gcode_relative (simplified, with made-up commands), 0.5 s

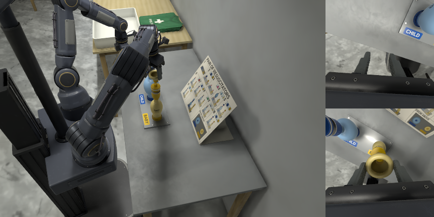R 446 37 1053, 11 4 -99, 34 -94 0, 60. L 402 379 941, 0 0 -100, 0 -100 0, 42. Base. Camera 94 -796 1749, 30 63 -72, 90 -44 -1

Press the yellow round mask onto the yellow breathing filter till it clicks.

T1 G91 G1 X-0.3 Y2.9 Z-10.5 A0.0 B0.0 C0.0 S45.8
